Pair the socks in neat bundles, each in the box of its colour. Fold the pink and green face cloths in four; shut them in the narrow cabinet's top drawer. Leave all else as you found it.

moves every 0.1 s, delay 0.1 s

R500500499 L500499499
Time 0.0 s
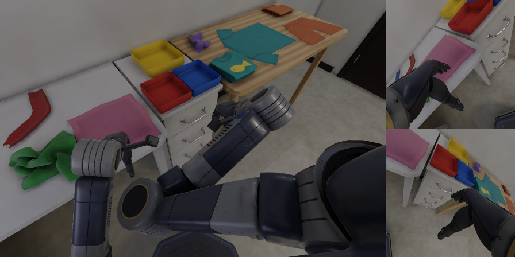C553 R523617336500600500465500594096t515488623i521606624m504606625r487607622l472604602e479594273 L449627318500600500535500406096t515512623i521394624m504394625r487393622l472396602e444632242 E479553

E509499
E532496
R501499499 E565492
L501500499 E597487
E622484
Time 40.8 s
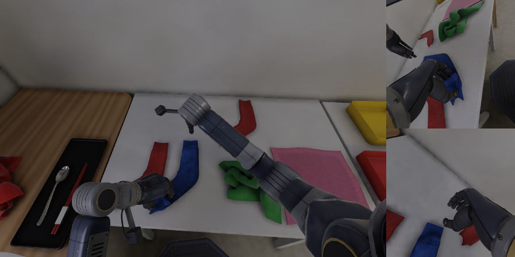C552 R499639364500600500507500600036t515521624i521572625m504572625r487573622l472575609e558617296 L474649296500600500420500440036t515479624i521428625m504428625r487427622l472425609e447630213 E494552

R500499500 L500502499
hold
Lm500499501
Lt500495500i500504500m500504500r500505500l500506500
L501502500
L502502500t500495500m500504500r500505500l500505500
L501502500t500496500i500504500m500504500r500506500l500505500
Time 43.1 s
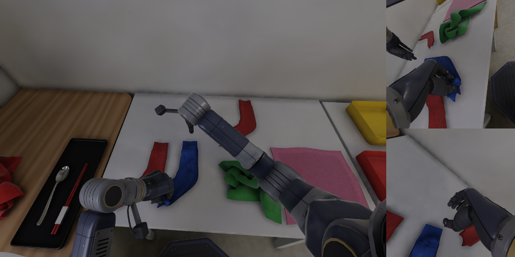C552 R499639364500600500507500600036t515521624i521572625m504572625r487573622l472575609e557617297 L477649298500600501420501440002t514466626i521447626m504449626r487453621l472451609e446631216 E494552

Lt503468488i498515494m500506496
L500501499t505458479i498521490m501509494
L500498499
L501493501m501510495
L503488502
L504486502
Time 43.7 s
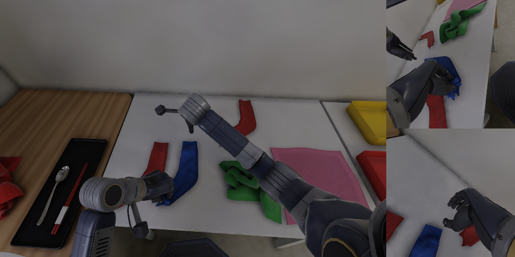C552 R499639364500600500507500600036t515521624i521572625m504572625r487573622l472575609e557617296 L477647298500600500420500440000t514462625i520446626m505448625r487453621l472451609e446631218 E494552

L505487503
L506488504
L506490504
L505493503
L504495502
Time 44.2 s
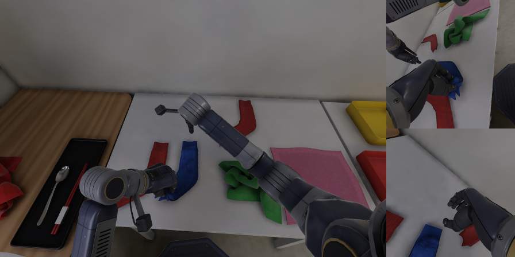C552 R499639364500600500507500600036t515521624i521572625m504572625r487573622l472575609e557617296 L480641300500600500420500440000t514462625i520446626m504448625r487453621l472451609e445633225 E494552

L503497501
hold
hold
hold
L502499501
L505500504
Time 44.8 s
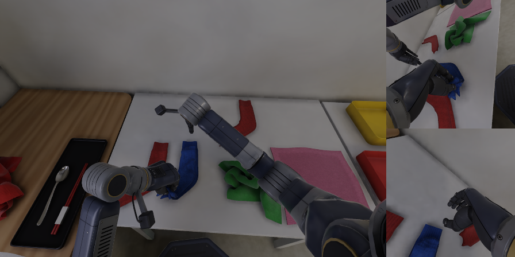C552 R499639364500600500507500600036t515521624i521572625m504572625r487573622l472575609e557617296 L481640301500600500420500440000t514462625i520446626m504448625r487453621l472451609e445633228 E494552

L508501507
L510502508
L510504508
L510505508
L510506507
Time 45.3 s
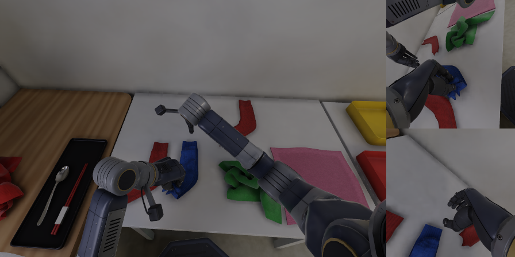C552 R499639364500600500507500600036t515521624i521572625m504572625r487573622l472575609e557617296 L485641305500600500420500440000t514462625i520446626m504448625r487453621l472451609e444634232 E494552

L509508506
L507508504
L505507502
L503506501
L502505501
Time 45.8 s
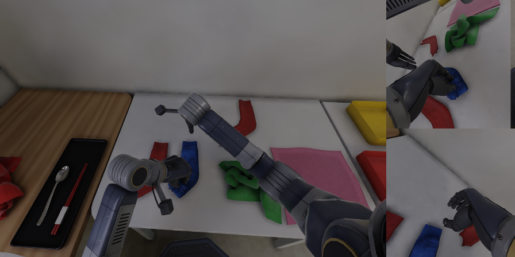C552 R499639364500600500507500600036t515521624i521572625m504572625r487573622l472575609e557617296 L489645308500600500420500440000t514462625i520446626m504448625r487453621l472451609e444634234 E494552

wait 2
L500500499
hold
Lt506461480m501510495
Lt504472487i500514494m501504497r500496501l499496501
Lt502493496i501496500m500494499r500489501l499489501
Lt501509499i500488500m500489500r500484501l500482501
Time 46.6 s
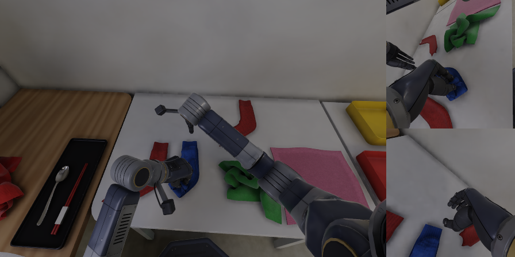C552 R499639364500600500507500600036t515521624i521572625m504572625r487573622l472575609e557617296 L490646309500600500420500440000t514462625i521446626m504448625r487452621l472450609e444634234 E494552

Lt500512499i499485500m500487500r501489500l501488500
Lt500514500i499490498m500490500r500492499l501495499
Lt500507500i500497499m500496500r500495499l501496499
Lt500502500i500501499
Li500502500
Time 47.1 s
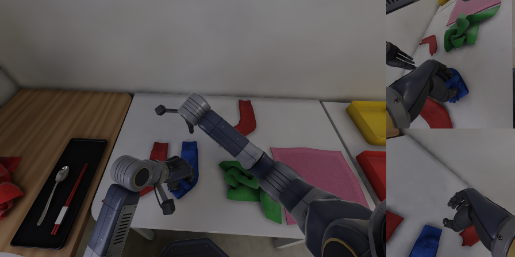C552 R499639364500600500507500600036t515521624i521572625m504572625r487573622l472575609e557617296 L490646309500600500420500440026t515474624i521432625m504433625r488435621l472434609e444634234 E494552

Lt500496500i500501500r500503500l500503500
Lt501492499i500502500m500501500
Lt501488498i500504499m500502499
L500499499m500502499r500502500l500502500
Lt500497500r500502500l500502500
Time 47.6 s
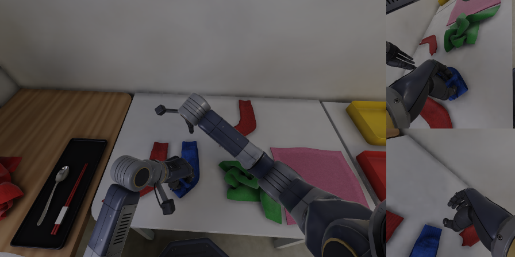C552 R499639364500600500507500600036t515521624i521572625m504572625r487573622l472575609e557617296 L490646309500600500420500440014t516464623i521436625m504435625r488437621l472435609e444634234 E494552

Lt500502500i500499500m500501500r500502500
Lt499504501r500502500l500502500
Lt499504501i500499501m500500501
Li500499501
Lt500503501
Lr500501500
L500495499
L500486499l500501500
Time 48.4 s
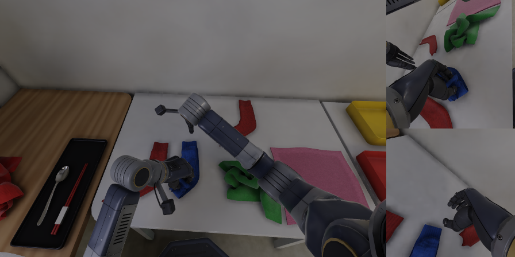C552 R499639364500600500507500600036t515521624i521572625m504572625r487573622l472575609e557617296 L490646309500600500420500440018t515468624i521435625m504435625r488440621l472438609e444634234 E494552

L498480499
L494476500
R500500497 L484477500t500504500i500499500m500498500r500493500l500493500
R499500495 L471480500
R499501493 L464485501
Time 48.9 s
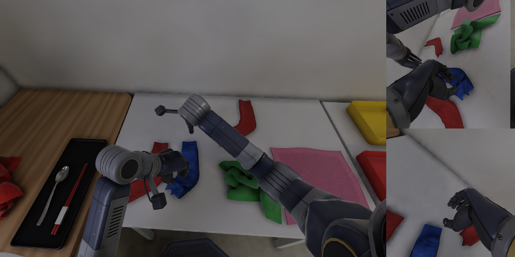C552 R498639364500600500507500600036t515521624i521572625m504572625r487573622l472575609e557617296 L485635309500600500420500440021t515470624i521435625m504434625r488437621l472435609e444634241 E494552

R499501491 L463490502500501500500
R499501489 L464492504500502500500
R499501486 L465494505499503500500
R499502483e502504495 L465496505499504500500
R498502480 L465496506500504501500
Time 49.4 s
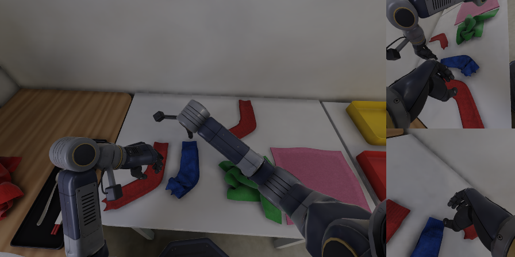C552 R498640358500600500507500600036t515521624i521572625m504572625r487573622l472575609e558619293 L465630311501600500418500443023t515472624i521434625m504433625r488433621l472432609e444634246 E494552

R498502479 L467496506500504501500e489497516
R498502479 L472497506500503500500e481496512
R499501482 L477499505500502500500e479496507
R499501487 L483500504500502500500e482497504
R499501492 L490500502e489498503
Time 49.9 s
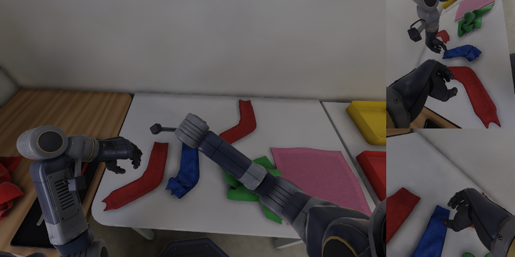C552 R497641348500600500507500600036t515521624i521572625m504572625r487573622l472575609e559623288 L449629315500600500415500448023t515472624i521434625m504433625r488433621l472432609e437632253 E494552

R500500495 Le495499502
R501499498 L500499499
hold
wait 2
R500502500t500504500i500497500m500496500r500496500l500496500
R500505500500499500500t501504499i500499500m500499500
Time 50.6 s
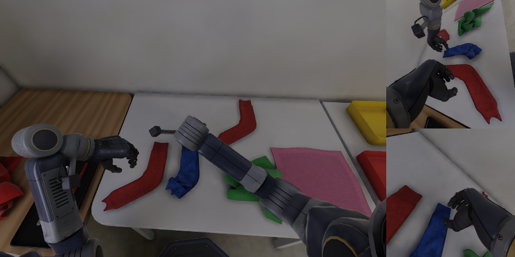C552 R497641346500600500507500600036t515521624i521572625m504572625r487573622l472575609e559623287 L447629315500600500414500448023t515472624i521434625m504433625r488433621l472432609e434632254 E494552

R499507499500498500500t501514497i500494499m500497499
R499508499500498500500t500502500i500499500m499500500
R500510500500497500500t501509498i500495499m500497499
R500510500500497500500t500494502i500501501m500499501
R499509500500498500500t500503500i500498500m500499500r500496500l500496500
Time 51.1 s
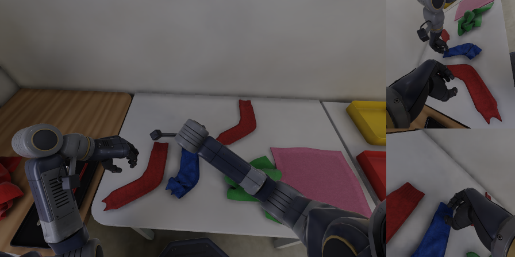C552 R496645347500600500503500600023t515530623i521567625m504569625r487569622l472571609e559624285 L447629315500600500414500448023t515472624i521434625m504433625r488433621l472432609e434632254 E494552

R499507500t499494502i500502501m500500501r500499500l500499500
R500505499500499500500r500501500l500501500
R500504499t500495500r500502500
R500503499500499500500t500495500
Rt500495501
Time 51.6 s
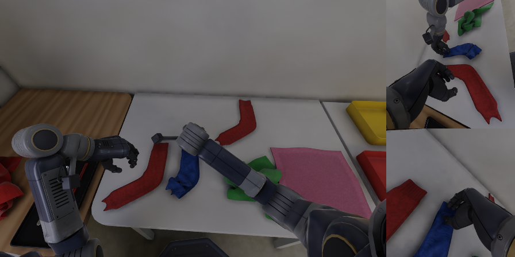C552 R496649347500600500501500600024t515529624i521568625m504568625r487569622l472571609e560625284 L447629315500600500414500448023t515472624i521434625m504433625r488433621l472432609e434632254 E494552

Rt500495501
Rt500494501
Rt500500501i500496500m500496500r500495500l500496500
R501502497t500502501i500495500m500495500r500494500l500495500
R501502496i500495500m500495500r500494500l500495500
R501503496t500503500i500495500m500495500r500494500l500494500
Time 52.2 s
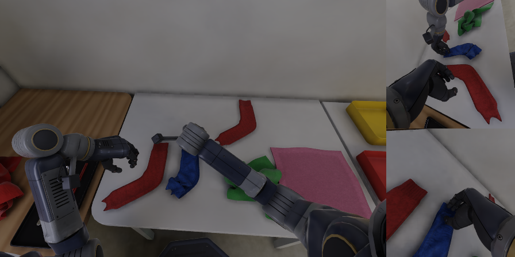C552 R496649347500600500500500600020t515529624i521564625m504564625r487564622l472567609e560625284 L447629315500600500414500448023t515472624i521434625m504433625r488433621l472432609e434632254 E494552

R501503497t500503500i500495500m500495500r500494500l500494500
R501503497t500503500i500494500m500495500r500494500l500494500
R501503497t500503501i500494500m500494500r500494500l501494500
R501502496t500503501i500494500m500494500r500494500l501494500
Rt500504500i500494499m500494499r500494500l500494500
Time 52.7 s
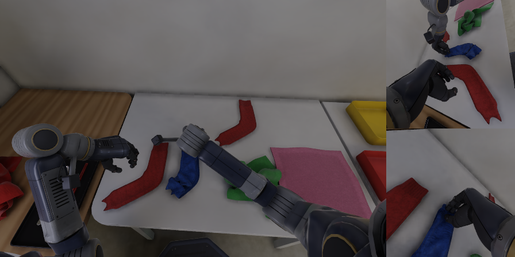C552 R496648346500600500500500600005t515535624i521556626m504555626r487554622l473557610e560626283 L447629315500600500414500448023t515472624i521434625m504433625r488433621l472432609e434632254 E494552

R500503497t500505500i500493499m500494499r500494499l500494500
R500503496t500505500i500494499m500494500r500495499l500494500
R501503496t500506500i500494499m500495500
R501503496t500507499m500495499
Rt501510497i499493498m500496498
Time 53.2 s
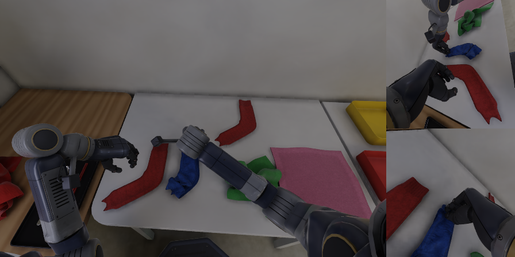C552 R496648345500600500500500600000t515538625i522552626m504551627r487547621l472549610e560626282 L447629315500600500414500448023t515472624i521434625m504433625r488433621l472432609e434632254 E494552

Rt502523491i498486495m501492496
Rt504535483i497479491m501489494
Rt505537480i497477489m501488493
hold
Rt506535481m502488493
R501501498
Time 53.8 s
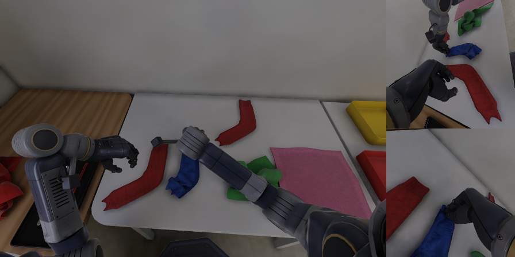C552 R496649344500600500500500600000t514543624i522549625m503550626r487547621l472549610e560626282 L447629315500600500414500448023t515472624i521434625m504433625r488433621l472432609e434632254 E494552

R501498497
R501493496m501486493
R500487495501501500500
R500483493502502500500
R500483491504503500500
